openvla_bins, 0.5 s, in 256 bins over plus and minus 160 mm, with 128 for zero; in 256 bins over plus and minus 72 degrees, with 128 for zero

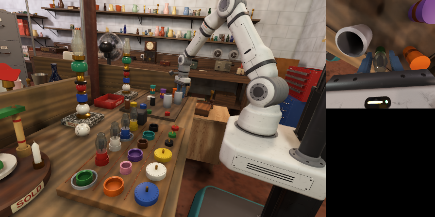R 114 -88 1110, -9 94 34, -49 -34 80, 40. Camera 340, 9 -93 -35

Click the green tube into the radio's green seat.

132 86 112 128 128 128 94
